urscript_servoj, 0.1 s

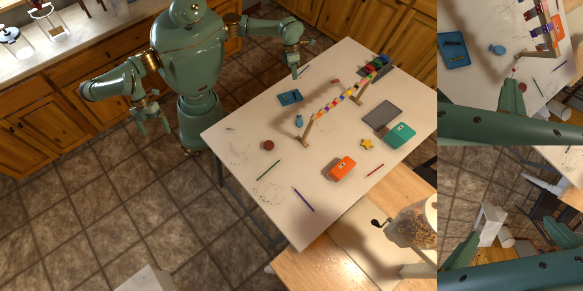R joints 135 70 -89 111 -126 115 -134, 511 -362 310, 48 -1 -87, 60 73 33, 110. L joints 102 50 -53 102 130 -141 -25, 565 298 291, 44 1 -90, 75 -55 36, 0. Torso joints 233. Base. Camera 1116 -352 1153, -43 18 -88, 49 87 -6
servoj([2.3558, 1.2262, -1.5582, 1.9358, -2.1975, 1.9995, -2.3344]) # right
rq_move(0) # right
servoj([1.7785, 0.8783, -0.9182, 1.7882, 2.2703, -2.4545, -0.4354]) # left
rq_move(255) # left
set_torso([0.233])
set_base([0.000, 0.000, 0.0000])

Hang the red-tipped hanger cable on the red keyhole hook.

servoj([2.3593, 1.2251, -1.5580, 1.9343, -2.1984, 2.0036, -2.3369]) # right
servoj([1.6837, 0.9229, -0.8101, 1.7743, 2.2056, -2.4642, -0.7994]) # left
rq_move(254) # left
set_torso([0.232])
